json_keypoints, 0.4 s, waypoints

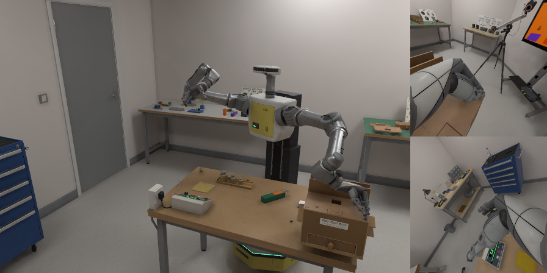R 627 -51 608, 51 73 -46, 72 -65 -23, 104, tips 9 -10 133, 25 112 135, 7 113 135, -11 113 131. L 445 908 272, 19 67 -72, 96 -27 0, 0, tips 17 -43 134, 18 -55 135, 7 -47 75, -11 -44 67. Base. Camera 1588 1406 962, -55 -77 -32, -81 58 -1
{"right": {"points": [566.1, -137.8, 662.9, 582.8, -10.2, 622.2, 672.0, -90.9, 593.6], "thumb": [8.8, -10.0, 133.1], "index": [24.9, 112.2, 134.9], "middle": [6.5, 112.7, 135.3], "ring": [-11.4, 113.1, 131.3]}, "left": {"points": [422.6, 828.4, 358.7, 454.4, 905.7, 271.9, 435.2, 911.1, 272.0], "thumb": [17.3, -43.2, 134.5], "index": [18.0, -54.8, 135.4], "middle": [7.1, -47.1, 74.9], "ring": [-11.1, -43.8, 67.2]}, "base": [0.0, 0.0, 0.000]}

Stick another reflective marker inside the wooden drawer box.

{"right": {"points": [565.2, -138.9, 663.1, 582.0, -11.2, 622.7, 671.3, -91.9, 594.0]}, "left": {"points": [421.8, 827.6, 418.2, 453.7, 904.9, 331.5, 434.4, 910.3, 331.5], "thumb": [18.4, -56.7, 129.5], "index": [20.0, -42.3, 130.6], "middle": [7.1, -47.1, 72.6], "ring": [-11.2, -45.1, 64.9]}, "base": [0.2, 0.0, 0.000]}
